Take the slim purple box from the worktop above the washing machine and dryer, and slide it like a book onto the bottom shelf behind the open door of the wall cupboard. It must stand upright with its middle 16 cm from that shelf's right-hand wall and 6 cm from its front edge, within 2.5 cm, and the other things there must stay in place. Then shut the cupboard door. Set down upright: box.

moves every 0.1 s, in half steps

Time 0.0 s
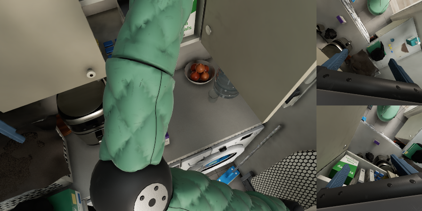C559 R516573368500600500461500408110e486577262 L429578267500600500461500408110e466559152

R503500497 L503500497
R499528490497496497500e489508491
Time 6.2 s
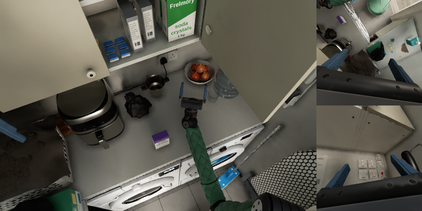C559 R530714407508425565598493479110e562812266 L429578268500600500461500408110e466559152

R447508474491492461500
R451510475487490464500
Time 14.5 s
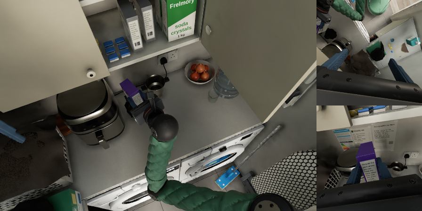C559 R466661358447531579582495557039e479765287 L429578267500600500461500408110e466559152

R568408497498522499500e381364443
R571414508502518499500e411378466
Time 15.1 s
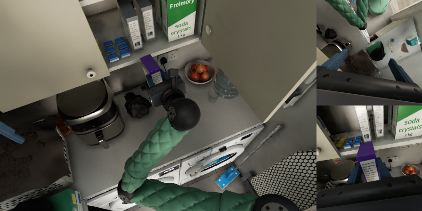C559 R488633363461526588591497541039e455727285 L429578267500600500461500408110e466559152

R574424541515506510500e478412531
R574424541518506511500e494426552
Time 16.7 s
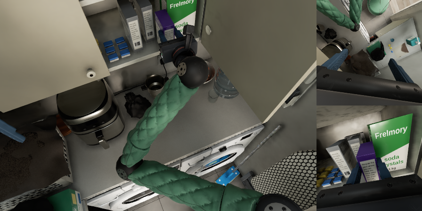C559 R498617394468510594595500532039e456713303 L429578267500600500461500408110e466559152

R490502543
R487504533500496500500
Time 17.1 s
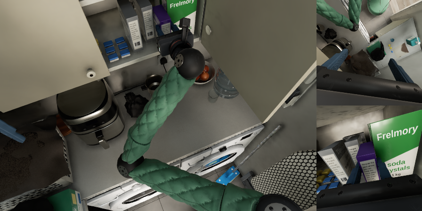C559 R496617402466510593594500535039e457712305 L429578268500600500461500408110e466559152

R497506497502494499514
R499506496500496500500e501512498
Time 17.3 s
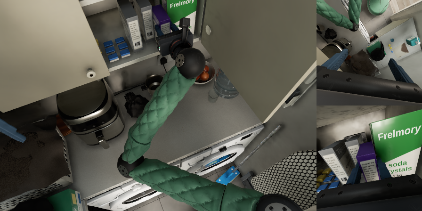C559 R495618402464509593593500536039e457712305 L429578267500600500461500408110e466559152

Re502512499
hold
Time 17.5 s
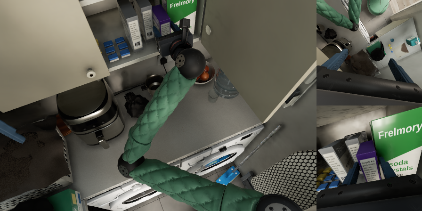C559 R495618402463510592593500537053e457713305 L429578267500600500461500408110e466559152

hold
R505498494
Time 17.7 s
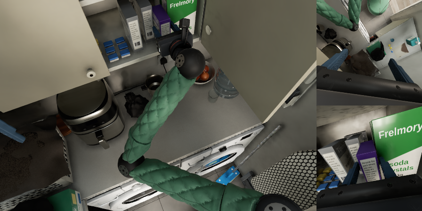C559 R495618402463510592593500537053e457713305 L429578267500600500461500408110e466559152

hold
hold
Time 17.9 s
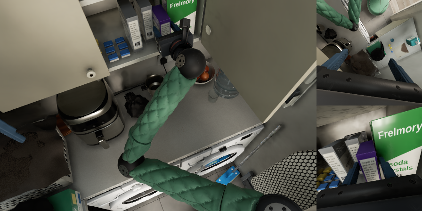C559 R495618402463510592593500537053e457713305 L429578267500600500461500408110e466559152

hold
R515512464
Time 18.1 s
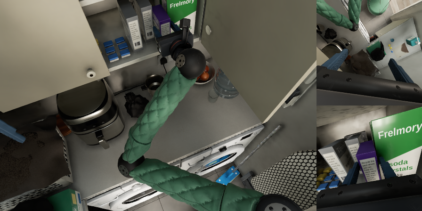C559 R495618402463510592593500537053e457713305 L429578267500600500461500408110e466559152

R528526438500500500465
R524548445e502552464
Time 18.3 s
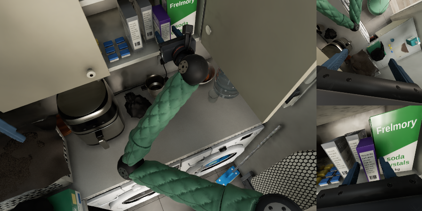C559 R498621396463510592593500537053e456715302 L429578268500600500461500408110e466559152

R510562476e509566468
R503548495
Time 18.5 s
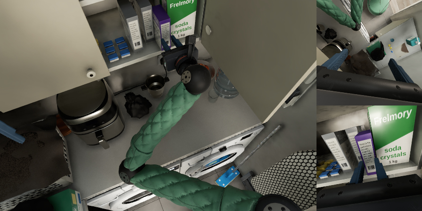C559 R499627393463510592593500537018e457721299 L429578267500600500461500408110e466559152

hold
R503500497
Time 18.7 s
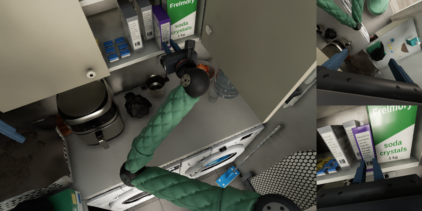C559 R499630393463510592593500537018e458723298 L429578267500600500461500408110e466559152

R503500495500500500495
hold
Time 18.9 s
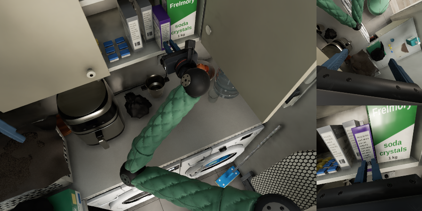C559 R499630393463510592593500537013e458723298 L429578267500600500461500408110e466559152

R500498500
R494498516
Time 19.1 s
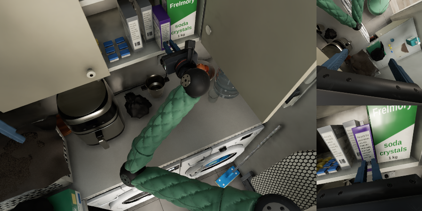C559 R499630393463510592593500537013e458723298 L429578267500600500461500408110e466559152

R487500535
R484500544
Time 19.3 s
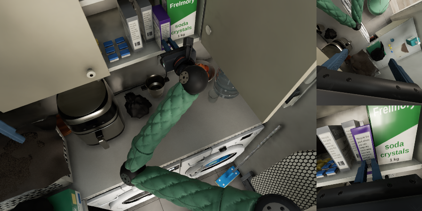C559 R497630397463510592593500537013e458723299 L429578267500600500461500408110e466559152

R485500540e508508512
R490500524
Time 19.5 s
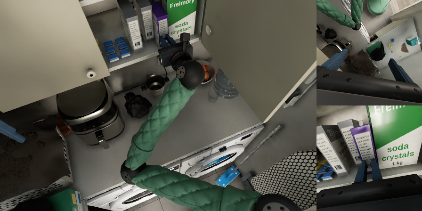C559 R495630402463510592593500537013e459723301 L429578267500600500461500408110e466559152

hold
R501498498
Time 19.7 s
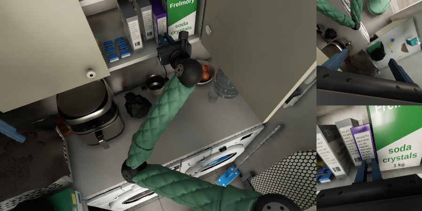C559 R495630403463510592593500537013e459723301 L429578267500600500461500408110e466559152

hold
hold
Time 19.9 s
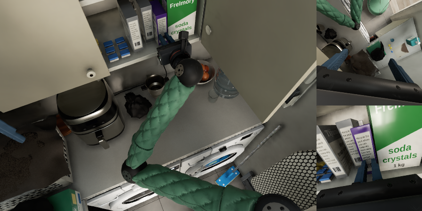C559 R495630403463510592593500537013e459723301 L429578267500600500461500408110e466559152

hold
R521502458502500501500
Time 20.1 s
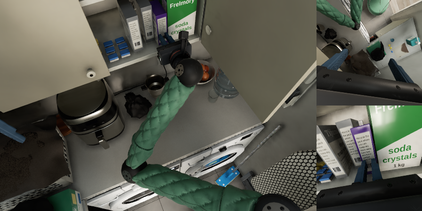C559 R495630403463510592593500537013e459723301 L429578267500600500461500408110e466559152

R539508428507498504500e497526470
R545530439519494507500e513568467
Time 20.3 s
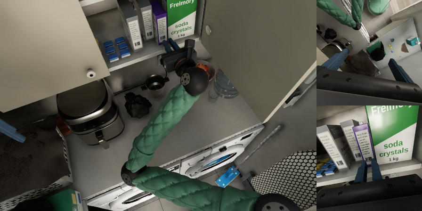C559 R500631394462505592592500538013e459725298 L429578267500600500461500408110e466559152

R538556474530490510500e539608470
R533568499536490515500e555628467
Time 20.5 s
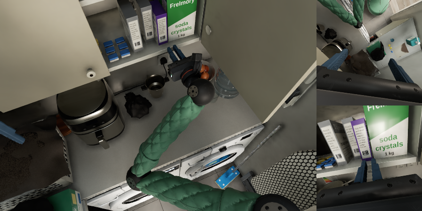C559 R503638393458493591591499542013e462735296 L429578267500600500461500408110e466559152

R528566504534490517500
R528560504534490517500
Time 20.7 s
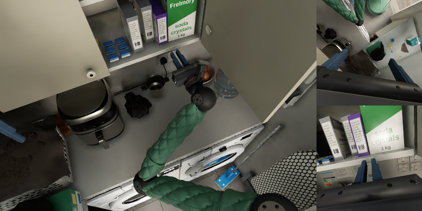C559 R506645394456479587589499545013e468748292 L429578267500600500461500408110e466559152

R532552503535490519500
R540544503535490519500
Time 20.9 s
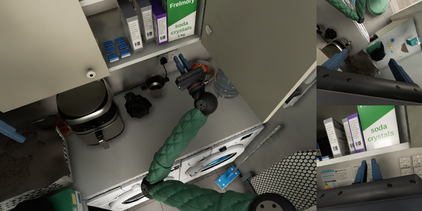C559 R509650394455466582588499548013e475760289 L429578267500600500461500408110e466559152

R552540499535492519500
R569534494535494521500
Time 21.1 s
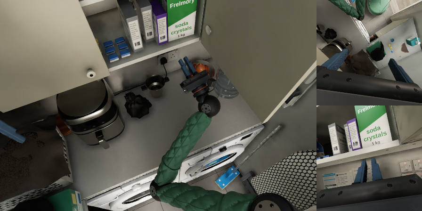C559 R515654394455453576586499550013e485770288 L429578267500600500461500408110e466559152

R582528489535494521500
R598518480537496518500
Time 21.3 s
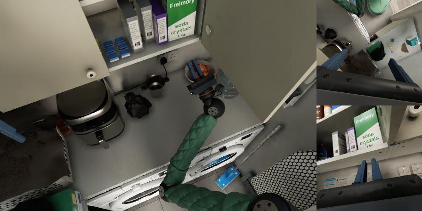C559 R524657393458440568585499552013e496780288 L429578267500600500461500408110e466559152

R611508472536498517500
R612496463535498513500
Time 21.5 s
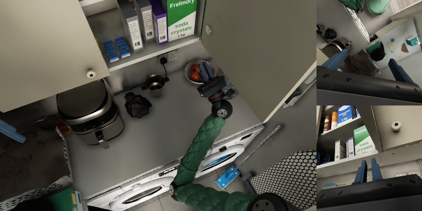C559 R536657390461430560585497552013e509789289 L429578267500600500461500408110e466559152

R613486459535496513500
R607472454536494510500
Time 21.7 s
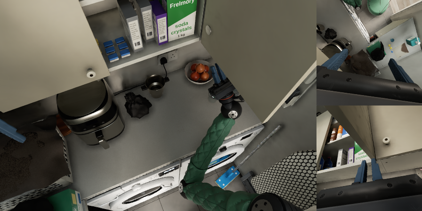C559 R545656387462424552585494553013e522795292 L429578267500600500461500408110e466559152

R600462450536492508500e568512547
R588448445538488508500e540492559
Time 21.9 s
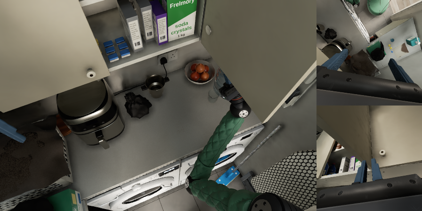C559 R558651381463415539583489555013e530797297 L429578267500600500461500408110e466559152

R570438446538486508500e516476570
R544430450538482508500e500464579
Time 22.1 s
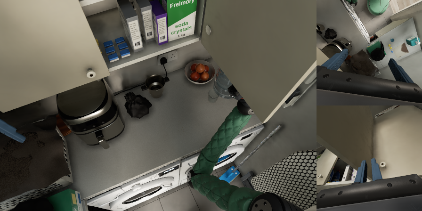C559 R564645376464410525580483558013e533795304 L429578267500600500461500408110e466559152

R518430455533480507500e484458573
R487454462520486505500e472472533
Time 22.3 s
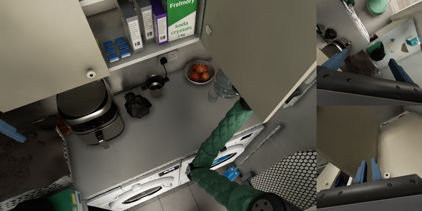C559 R565638372464407512576479561013e533791312 L429578268500600500461500408110e466559152

R462480469e466490491
R448496471e463502467
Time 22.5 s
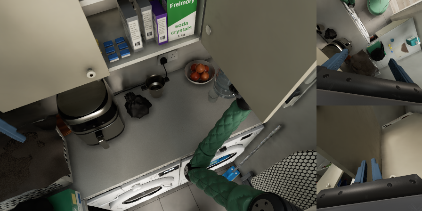C559 R560637369465407511576478562013e530789312 L429578267500600500461500408110e466559152

R445498470e464504463
R440500472e462504457
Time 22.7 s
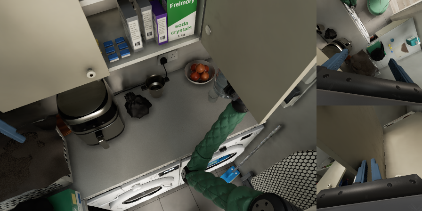C559 R554637367465407511576479562013e526790308 L429578267500600500461500408110e466559152

R429500471e457502454
R422500475e454500451
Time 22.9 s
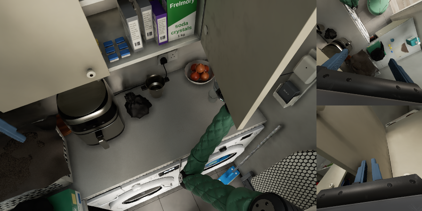C559 R546637364465407511576479562012e522790304 L429578267500600500461500408110e466559152

R417500480e454498451
R416500491499500498500e454494455
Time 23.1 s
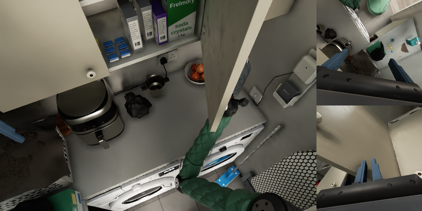C559 R537637363465407511576479562013e517790298 L429578267500600500461500408110e466559152

R419500501e455490461
R417500510e454486465
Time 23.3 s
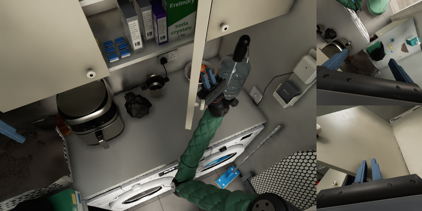C559 R528636364465407511576479562013e511789294 L429578267500600500461500408110e466559152

R421500515e459484473
R422500525e461482480
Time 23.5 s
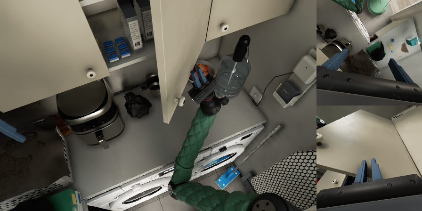C559 R522637365465407511576479562013e507787291 L429578267500600500461500408110e466559152

R424498533e463480488
R428500540e467478495
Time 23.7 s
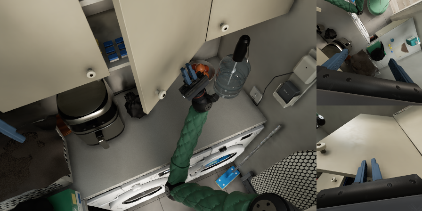C559 R512636370465407511576479562013e503785290 L429578267500600500461500408110e466559152

R436500544e470478503
R445500545498500499500e474478510
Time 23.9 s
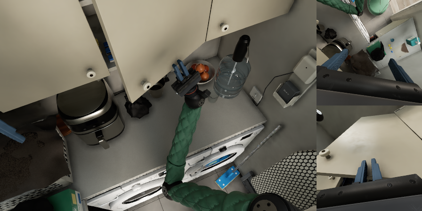C559 R505636375464407511576478562013e500782290 L429578267500600500461500408110e466559152

R455498545
R464498542
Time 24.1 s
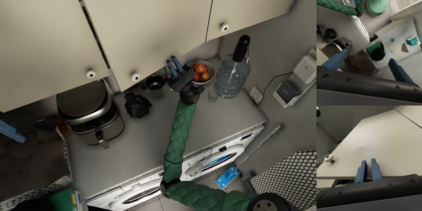C559 R500636380464407512576479562013e497780292 L429578267500600500461500408110e466559152

R473500535
R480500531
